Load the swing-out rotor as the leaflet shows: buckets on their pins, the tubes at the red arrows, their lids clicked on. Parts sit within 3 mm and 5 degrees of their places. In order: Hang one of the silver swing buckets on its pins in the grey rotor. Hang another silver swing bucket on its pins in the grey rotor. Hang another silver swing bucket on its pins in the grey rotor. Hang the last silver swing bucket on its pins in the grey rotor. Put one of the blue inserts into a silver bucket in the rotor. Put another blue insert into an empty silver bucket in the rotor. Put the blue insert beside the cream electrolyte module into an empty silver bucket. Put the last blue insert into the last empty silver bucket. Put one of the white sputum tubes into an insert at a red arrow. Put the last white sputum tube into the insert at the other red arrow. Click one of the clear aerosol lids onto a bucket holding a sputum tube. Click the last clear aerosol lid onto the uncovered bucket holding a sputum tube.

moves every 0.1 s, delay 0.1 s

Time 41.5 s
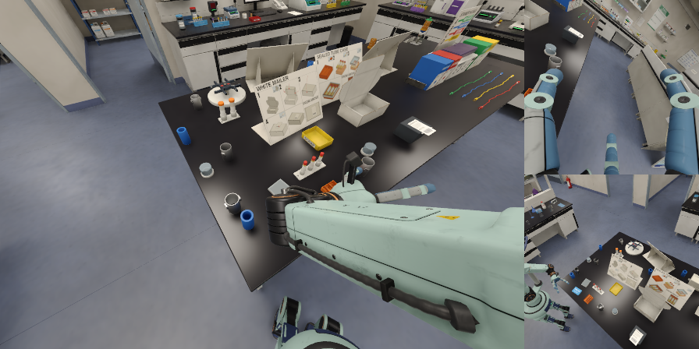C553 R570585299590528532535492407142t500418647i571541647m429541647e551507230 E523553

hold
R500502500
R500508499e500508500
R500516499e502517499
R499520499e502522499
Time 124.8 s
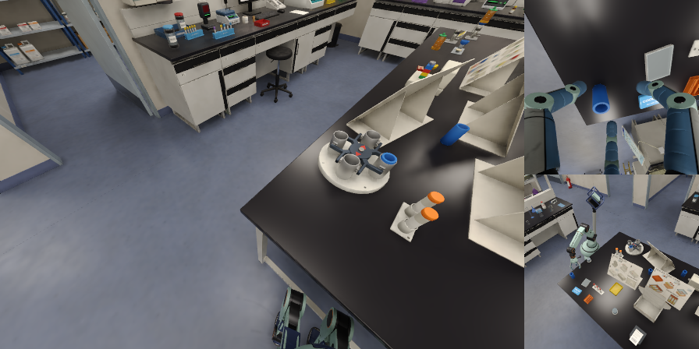C553 R691596163521598498597479514081t500452646i542524646m458524647e597519203 E523553

R523510465502506513500
R519512470501505510500
R514516478500504507500
R510518487500503504500
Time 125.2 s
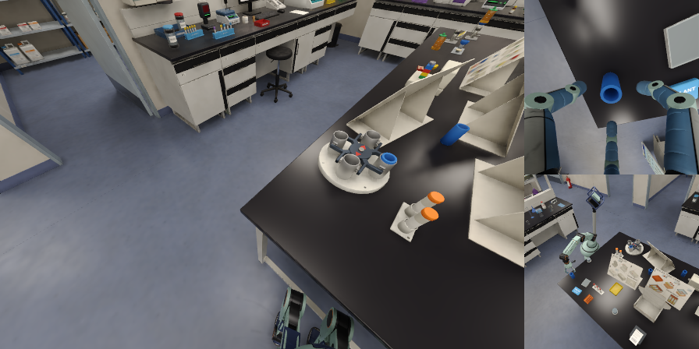C553 R699601148502600500600498505081t500452646i542524646m458524647e617539186 E523553

R505511495
R501503499
R500500500
hold
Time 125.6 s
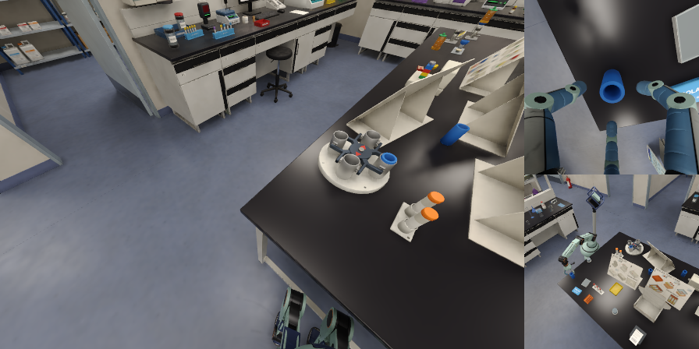C553 R700605146500600500600500503081t500452646i542524646m458524647e622546182 E523553

R501502500t500505500i496497500m504497500
R502512500
R502522499t500505500i496497500m504497500
R502524499t500505500i496498500m504498500
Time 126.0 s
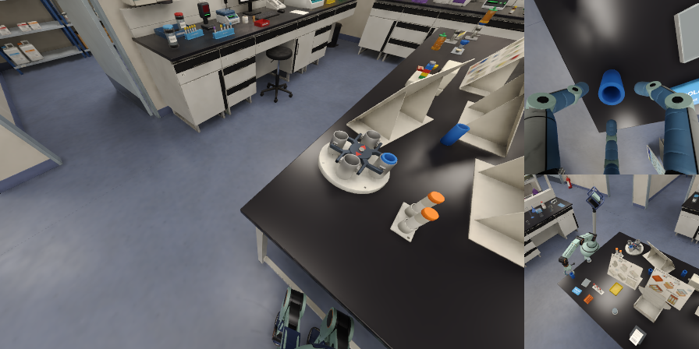C553 R701608146500600500600500503073t500456646i539522646m461522647e622546182 E523553

R501518499t500501500i499500500m501500500
R500510500t500505499i493496499m507496499
Rt500502500i498499500m503498500
Rt500508499i491495498m509495498
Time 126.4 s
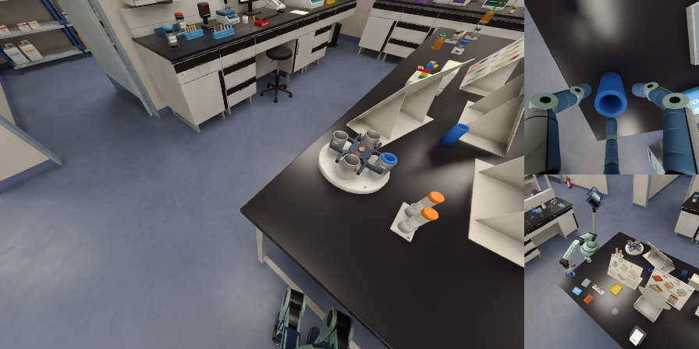C553 R701615145500600500600500503064t500460646i534520646m465520646e623548182 E523553

R500500500t500500501i501501501m499500501
Rt500504501i497498501m504498501
Rt500504501i497499501
Rt500505500i496498500m504498500
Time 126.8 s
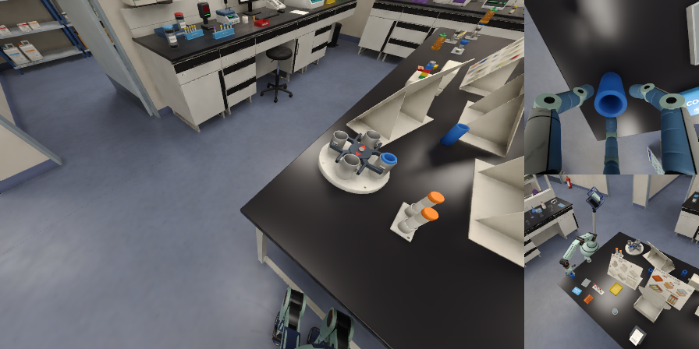C553 R701615145500600500600500503056t500464647i532518647m469518647e623548182 E523553

Rt500506500i495497500m505497500
Rt500506500i496497500m505497500
Rt500506500i496497500m505497500
Rt500501500i495497500m505497500
